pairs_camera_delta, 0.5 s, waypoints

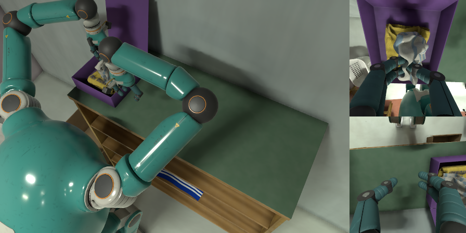R -162 -80 974, 7 46 88, -84 -45 30, 44, tips 0 -31 146, 12 30 147, -12 30 147. L -281 -233 1107, 6 55 83, 84 42 -34, 0, tips 0 4 141, 12 -8 145, -12 -7 145. Base. Camera 1758, -6 -55 -83

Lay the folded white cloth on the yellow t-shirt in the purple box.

R: rotation rx=+0.0 ry=+0.1 rz=+0.0 grip=+1 thumb thumb_x=+0 thumb_y=+0 thumb_z=+0 index index_x=+0 index_y=+0 index_z=+0 middle middle_x=+0 middle_y=+0 middle_z=+0 | L: position x=-19 y=+6 z=+34 rotation rx=+0.0 ry=+0.3 rz=+0.4 thumb thumb_x=+0 thumb_y=-20 thumb_z=-12 index index_x=+0 index_y=+19 index_z=-10 middle middle_x=+0 middle_y=+18 middle_z=-9 | base forward=+0 left=+0 turn_left=+0.0
